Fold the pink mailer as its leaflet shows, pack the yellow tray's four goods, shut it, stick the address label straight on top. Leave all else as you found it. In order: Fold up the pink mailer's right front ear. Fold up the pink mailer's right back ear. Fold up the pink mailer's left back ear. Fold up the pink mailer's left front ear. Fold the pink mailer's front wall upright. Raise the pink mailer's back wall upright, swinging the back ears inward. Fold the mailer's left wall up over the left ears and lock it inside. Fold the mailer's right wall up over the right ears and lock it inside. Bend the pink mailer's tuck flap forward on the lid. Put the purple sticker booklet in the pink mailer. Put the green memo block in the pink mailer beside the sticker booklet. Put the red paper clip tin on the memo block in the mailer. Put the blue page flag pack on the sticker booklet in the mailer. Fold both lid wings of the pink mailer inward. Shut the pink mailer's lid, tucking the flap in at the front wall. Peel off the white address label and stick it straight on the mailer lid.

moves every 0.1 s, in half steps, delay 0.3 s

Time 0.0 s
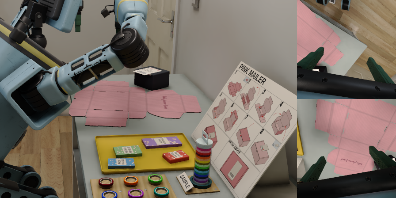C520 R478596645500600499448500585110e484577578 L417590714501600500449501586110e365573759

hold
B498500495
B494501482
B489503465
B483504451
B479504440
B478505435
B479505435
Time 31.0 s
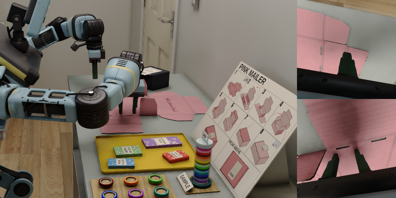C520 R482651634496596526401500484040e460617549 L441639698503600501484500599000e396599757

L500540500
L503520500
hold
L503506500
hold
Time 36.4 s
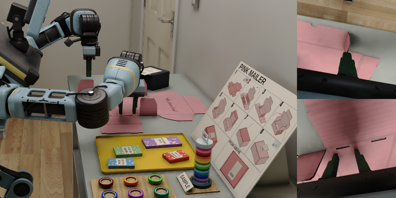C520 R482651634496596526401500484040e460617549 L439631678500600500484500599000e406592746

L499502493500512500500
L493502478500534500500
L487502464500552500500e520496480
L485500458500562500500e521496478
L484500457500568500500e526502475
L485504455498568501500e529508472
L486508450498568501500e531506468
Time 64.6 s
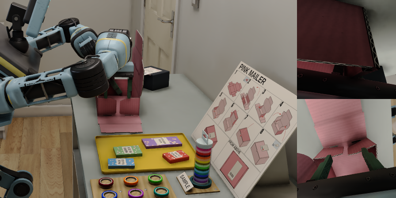C520 R472635629500600501401500487074e457596555 L472648683555583515486492599013e410598745

R502506499499500498460
R501492494500500500460
R495478481500506500460
R489470463499514498460
R491478449499534498463
R497490444502554499500e485488445
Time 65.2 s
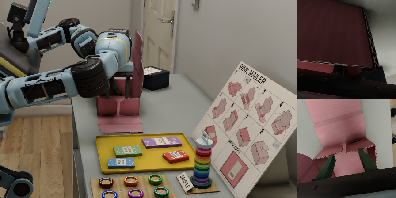C520 R472635628500600500401500487052e457596555 L472648683555583515486492599013e410598745

R501500449502564499500e485492448
R504504454500566500500e487494457 Le505496491
R507506457500566500500e486496460
R505508455500566500500e485498458
R509512453500564500500e484502457
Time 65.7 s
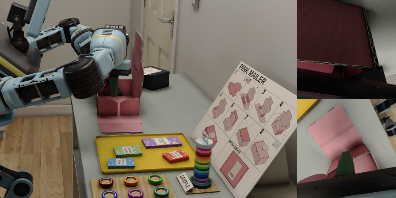C520 R470630615500600500405500530000e453592540 L472648683555583515486492599013e410597745

R515514448500564500500
R525522437500566500500
R534530430499566498500
R539540426499564498500
R539546429500560500500e479520453
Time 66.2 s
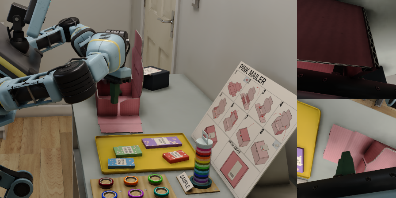C520 R472633601500600500439500580000e449594528 L472648683555583515486492599013e410597745

R527564451500540500500
R514576476500518500500
R505566493
R502542499
R501520502499500498500 L504512502
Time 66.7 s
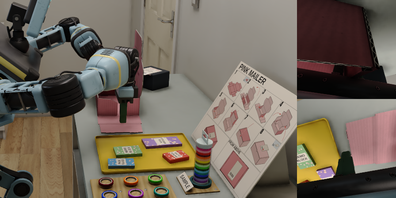C520 R481644585500600500483500599000e444599518 L472648683554583514486492599013e410597745

hold
hold
R499508508
R497504515
R495504519
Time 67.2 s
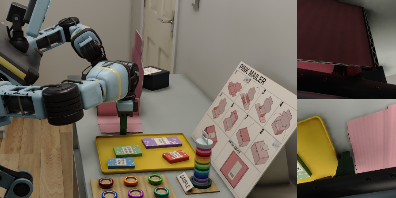C520 R481653584501600500486500599000e445603517 L472648683554583514486492599013e410597745

R495504517
R499504511
hold
hold
R499502508
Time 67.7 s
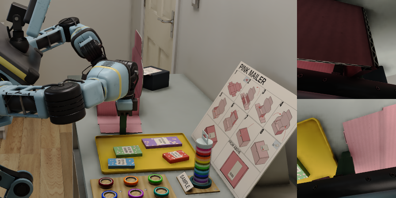C520 R480653586501600499486501599000e446603518 L472648683554583514486492599013e410597745

R499496508
R499490508
R499482511
R497476512e502486509
R497472515e500478510
R499470518e503480513
R499464524
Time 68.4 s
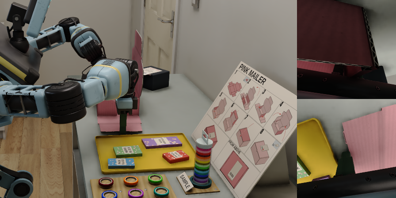C520 R480651586501600499486501599000e446602519 L472648683554583514486492599013e410597745

R496462531
R494466538
R495470545
R492476555
R492486562
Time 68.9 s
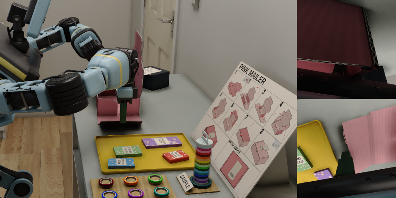C520 R480641591500600499486501599000e447596524 L472648683554583514486492599013e410597746

R494496563
R494502561e516490546
R492512555e512490541
R493518546
R498516530
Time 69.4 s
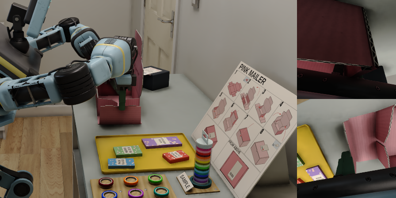C520 R478636603500600499486501599000e451593533 L472648683554583514486492599013e410597746

R500508510
R505504483
R506508462
R507518454
R508528455
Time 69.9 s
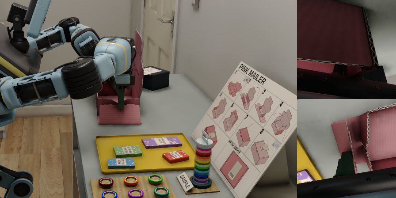C520 R476639613500600499486500599000e453593541 L472648683554583514486492599013e410597745

R507538467
R504548476
R505560486
R503538498
R501524502e501502502
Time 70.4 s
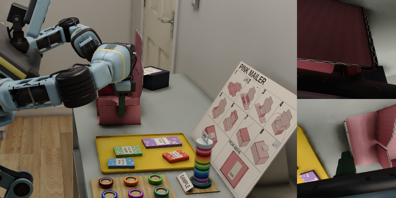C520 R478645602500600500486500599000e451598530 L472648683554583514486492599013e410597745

R500516503
hold
R500504503
R499504508
R499504511
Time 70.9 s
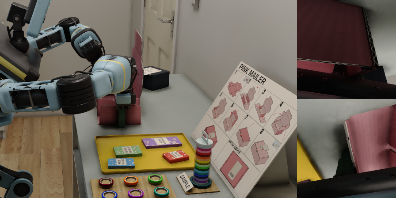C520 R478653601500600500486500599000e451600530 L472648683554583514486492599013e410597745

R498504514
R498504514
hold
R499502506
R499496506
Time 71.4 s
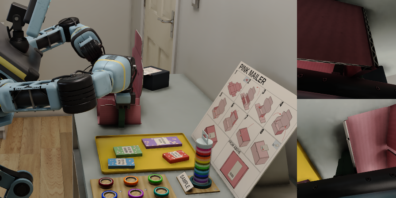C520 R478653603500600500486500599000e452600531 L472648683554583514486492599013e410597746

R501486507503500500500
R501476507508500501500
R500472510517500502500
R498470514524500504500
R498468520529500505500
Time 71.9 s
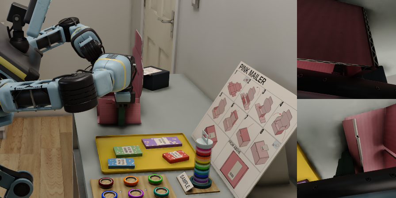C520 R478651604500600501486499599000e452599531 L472648683554583514486492599013e410597746

R497468528535500506500
R496470534535498506500
R497482525524500504500
hold
R501502507503500500500
